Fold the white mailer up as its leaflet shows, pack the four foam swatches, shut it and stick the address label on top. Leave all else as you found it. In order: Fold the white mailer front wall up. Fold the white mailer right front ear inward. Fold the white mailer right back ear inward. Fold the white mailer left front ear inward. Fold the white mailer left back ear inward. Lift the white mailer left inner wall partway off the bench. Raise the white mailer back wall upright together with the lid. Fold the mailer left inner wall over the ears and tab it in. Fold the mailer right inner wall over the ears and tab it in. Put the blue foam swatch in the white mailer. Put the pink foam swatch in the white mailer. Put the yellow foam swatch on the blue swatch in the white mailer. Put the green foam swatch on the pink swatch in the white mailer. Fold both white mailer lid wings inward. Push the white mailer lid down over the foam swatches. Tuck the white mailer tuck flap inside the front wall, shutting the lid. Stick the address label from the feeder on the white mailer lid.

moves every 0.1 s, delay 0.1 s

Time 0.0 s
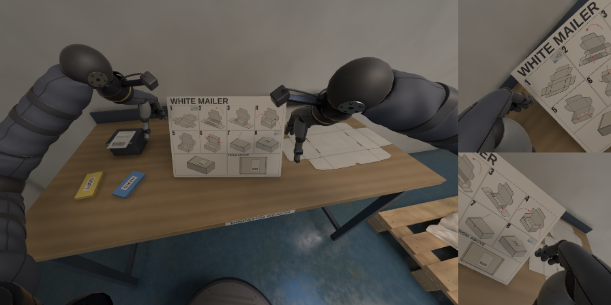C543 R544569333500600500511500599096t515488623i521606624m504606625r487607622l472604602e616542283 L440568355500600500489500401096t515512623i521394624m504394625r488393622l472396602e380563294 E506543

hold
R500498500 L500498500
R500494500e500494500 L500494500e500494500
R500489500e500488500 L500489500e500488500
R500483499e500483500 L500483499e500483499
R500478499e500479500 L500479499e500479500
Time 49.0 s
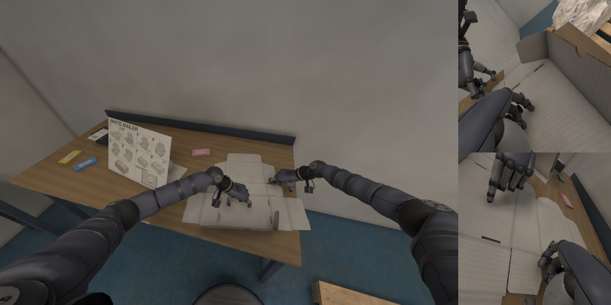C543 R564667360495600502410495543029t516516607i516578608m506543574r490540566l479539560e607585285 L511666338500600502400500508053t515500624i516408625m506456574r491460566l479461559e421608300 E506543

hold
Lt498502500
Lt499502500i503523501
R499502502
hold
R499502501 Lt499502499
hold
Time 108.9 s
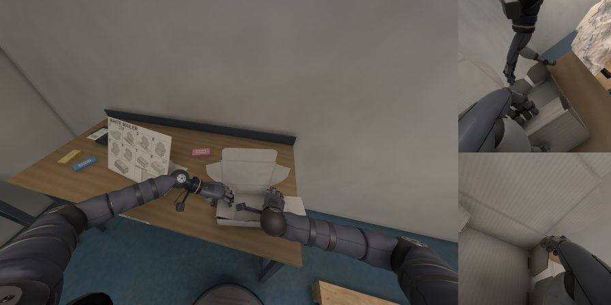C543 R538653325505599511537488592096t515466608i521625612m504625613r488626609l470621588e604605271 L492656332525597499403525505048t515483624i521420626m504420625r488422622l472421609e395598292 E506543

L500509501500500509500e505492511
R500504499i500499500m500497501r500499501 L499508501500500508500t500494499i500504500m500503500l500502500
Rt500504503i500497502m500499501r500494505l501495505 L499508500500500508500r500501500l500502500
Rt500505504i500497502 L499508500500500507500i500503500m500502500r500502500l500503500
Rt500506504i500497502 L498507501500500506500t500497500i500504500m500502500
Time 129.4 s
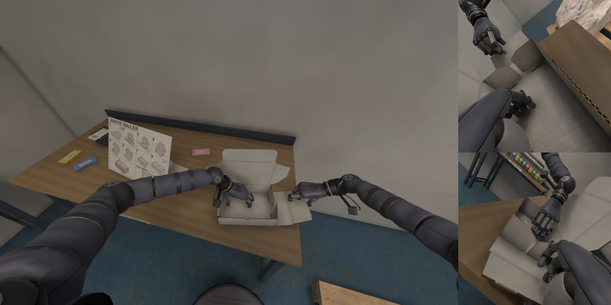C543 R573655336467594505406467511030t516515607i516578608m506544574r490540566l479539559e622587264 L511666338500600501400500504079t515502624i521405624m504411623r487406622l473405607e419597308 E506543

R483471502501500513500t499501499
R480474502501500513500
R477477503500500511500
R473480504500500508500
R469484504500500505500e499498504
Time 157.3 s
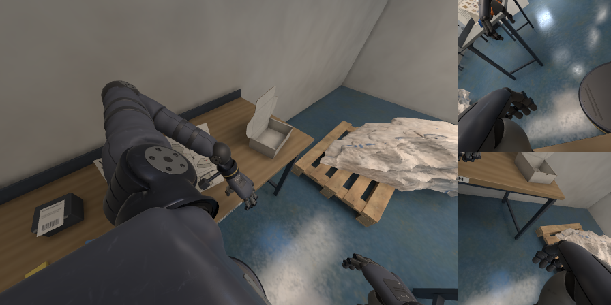C548 R582635250499600495517506598071t515504625i521590625m504590625r487590621l473592608e600587151 L508641314493600505418491557072t515497625i521410625m504409625r487409622l473407608e426555350 E554549

B440500500
B443500500
B446500500
B449500500
B453500500
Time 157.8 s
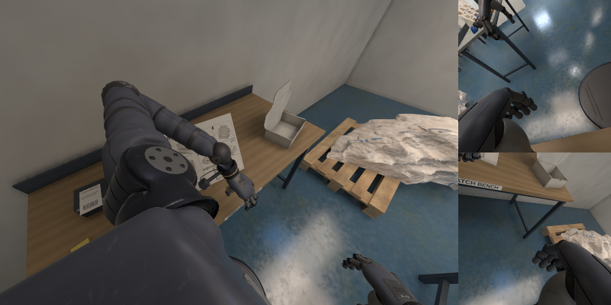C548 R582635250499600495517506598071t515504625i521590625m504590625r487590621l473592608e600587151 L508641314493600505418491557072t515497625i521410625m504409625r487409622l473407608e426555350 E554549

B458500500
B462500500
B465500500
B469500500
B474500500
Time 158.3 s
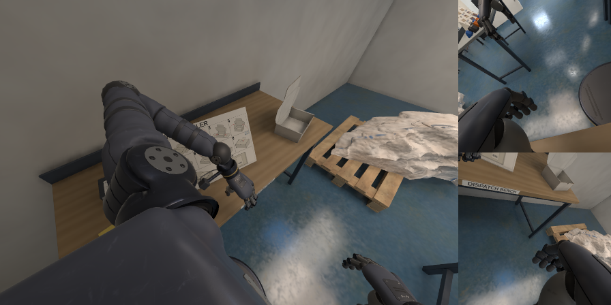C548 R582635250499600495517506598071t515504625i521590625m504590625r487590621l473592608e600587151 L508641314493600505418491557072t515497625i521410625m504409625r487409622l473407608e426555350 E554549

B479500500
B484500500
B488500500
B493500500
B497500501
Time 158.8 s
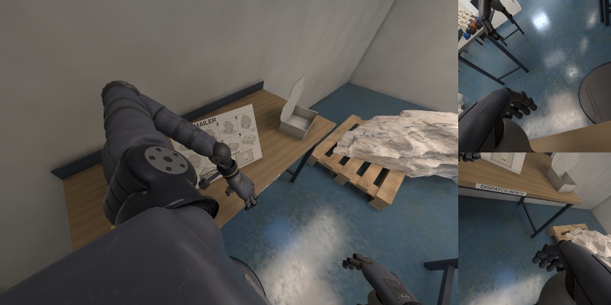C548 R582635250499600495517506598071t515504625i521590625m504590625r487590621l473592608e600587151 L508641314493600505418491557072t515497625i521410625m504409625r487409622l473407608e426555350 E554549

B500500507
B500500517
B500500529
B500500540
B500500550
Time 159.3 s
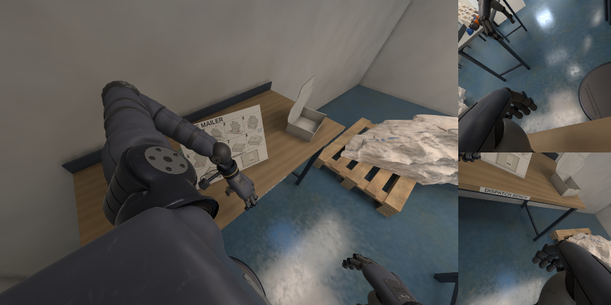C548 R582635250499600495517506598071t515504625i521590625m504590625r487590621l473592608e600587151 L507641314493600505418491557072t515497625i521410625m504409625r487409622l473407608e426555350 E554549

R499500501 L499500500 B500500558
B500500565
L499500500 B500500571
B500500575
B500500578
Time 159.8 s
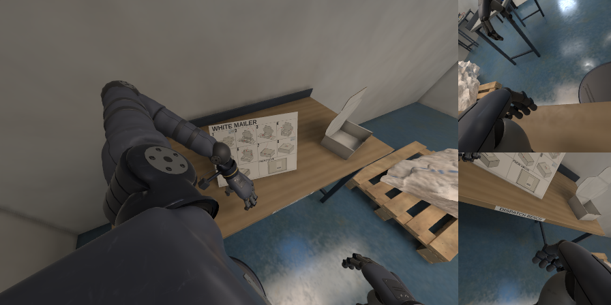C548 R582635251499600494517506598071t515504625i521590625m504590625r487590621l473592608e600587151 L507641314493600505418491557072t515497625i521410625m504409625r487409622l473407608e425555349 E554549

B500500579
B500500579
B500500576
B500500572
B500500567
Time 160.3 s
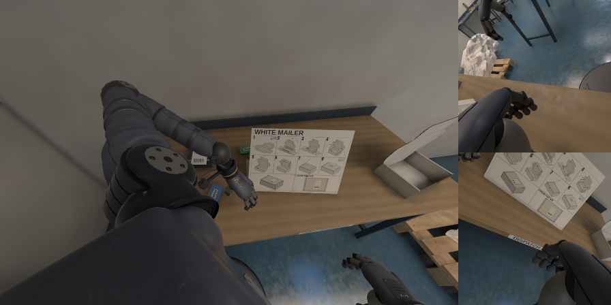C548 R582635251499600494517506598071t515504625i521590625m504590625r487590621l473592608e598587148 L507641314493600505418491557072t515497625i521410625m504409625r487409622l473407608e429555351 E554549

B500500560
B500500551
B500500541
L501500500 B500500530
R501500499 B500500519
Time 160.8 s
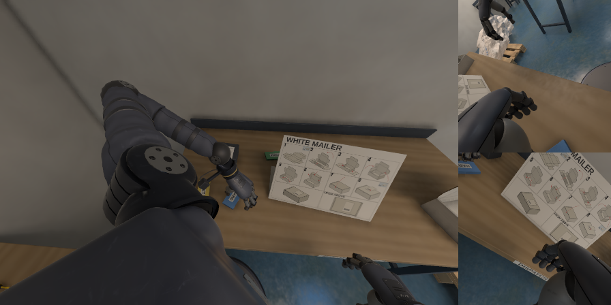C548 R582635251499600494517506598071t515504625i521590625m504590625r487590621l473592608e600587151 L507641314493600505418491557072t515497625i521410625m504409625r487409622l473407608e426555349 E554549

B500500509
L501500499
R500500499
hold
hold
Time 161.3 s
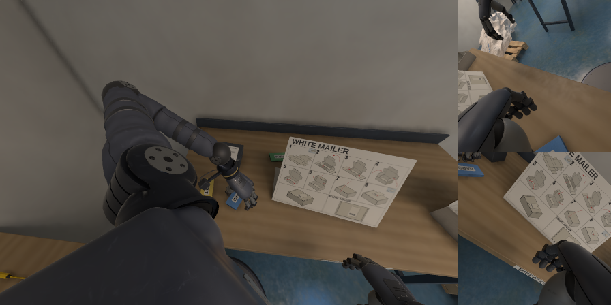C548 R582635250499600495517506598071t515504625i521590625m504590625r487590621l473592608e600587151 L507641314493600505418491557072t515497625i521410625m504409625r487409622l473407608e426555350 E554549

hold
Lt500501500i500498500
Lt500509499i500488497m500494499r500498500
Lt499522495i500477492m500486496r500488497l499494497
Lt499531488i500469486m500470489r500477493l498485492
Lt501529484i500473485m500469486r500468486l498477485
Lt500518486m500479489l497473478
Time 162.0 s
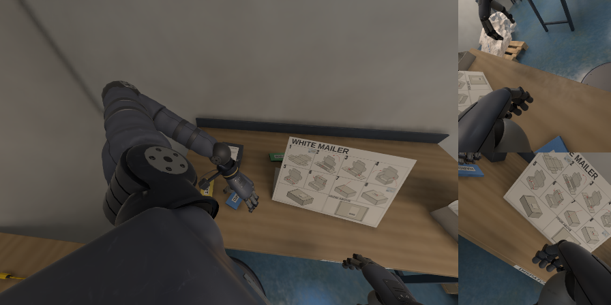C548 R582635250499600494517506598071t515504625i521590625m504590625r487590621l473592608e600587151 L507641314493600505418491557096t515518620i521387618m504393621r487397619l472402606e426555350 E554549

Lt500508492m500489492
Lr500492495
Lt500501499l499496496
R491500507500496500500 L503497510500498499500t500495505i500508506m500508507r500507506l502505506
R472500521501486500500 L510490530499493498500t500488510i500512510m500511510r500513510
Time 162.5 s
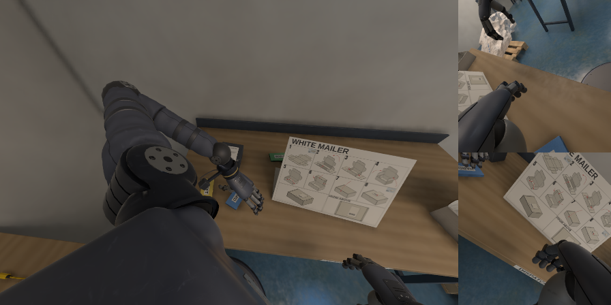C548 R582635251499600494517506598071t515504625i521590625m504590625r487590621l473592608e600587153 L508641314493600504418491557096t515536607i521371608m504370608r487370605l470377585e426554349 E554549

R458500532502479500500 L515485547498489497500t500488509i500512509m500511509
R453500536502476500500 L517483554498487496500t500491506i500505504m500505504l500504504
R452500536502476500500 L517485553498488496500t500499501i500501500m500501500
R453500535502476501500 L518487552498488497500t500498500i500504501m500502500
R454500535502477501500 L519491552498488498500t500503498i500501501m500502501
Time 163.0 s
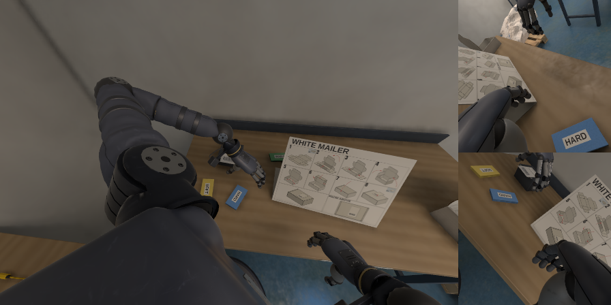C548 R560635268500600497477503597071t515504625i521590625m504590625r487590621l473592608e602598178 L516633339498600500408498539096t515524617i521383617m504382618r487383615l472386595e425552349 E554549

R455500537503478500500 L521496553497489499500t500499500
R456501539503480499500e491506558 L522500554497490500500t500496502i500499500
R457502541504483499500e487504557 L522502554497490501500t500485505i499506502m500504501
R459502542505485498500 L523503552497490501500t500500501i500501500m500499500
R461503542505486498500 L525505550497490500500t500504499i500499500m500499500
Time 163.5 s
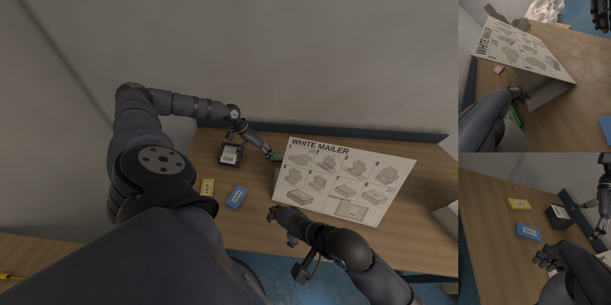C548 R536636289502600503443499582071t515504625i521590625m504590625r487590621l473592608e596602209 L528632367499600493402500520096t515515620i521387619m504385619r487383615l471386595e436560355 E554549

R462503542505486498500 L530508544497490499500e536516512
R462503543505487497500 L538515533497490498500
R462504544505487497500e473490548 L544522522497491498500
R461505543505487498500e471487546 L543531512498492497500
R466512539505488498500 L534528506499494497500
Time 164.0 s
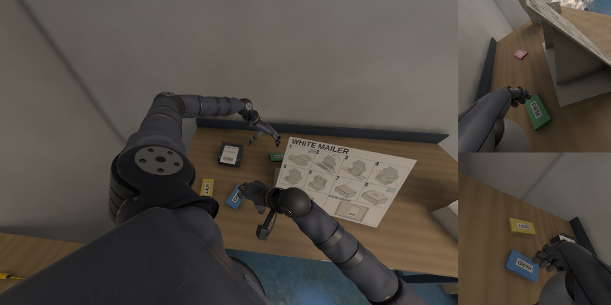C548 R515638313506599512424497565071t515504625i521590625m504590625r487590621l473592608e582598236 L548640385503599486400503503096t515522618i521384618m504384619r487383615l471386595e458571359 E554549

R474527529504491498500 L517516501
R484530517503495499500
R493517507502498500500
R499505501
hold
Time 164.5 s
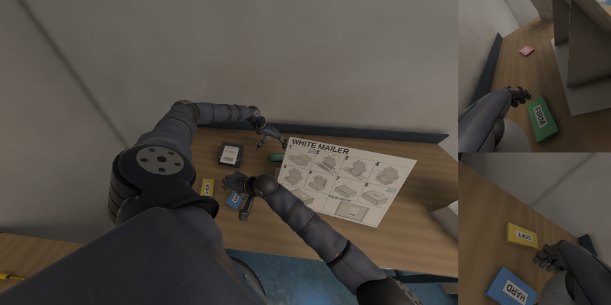C548 R505648325506598517417496555071t515504625i521590625m504590625r487590621l473592608e573600243 L555646386506599486400506499096t515522618i521384618m504384619r487383615l471386595e463574359 E554549

hold
hold
hold
L499499500
L499499500
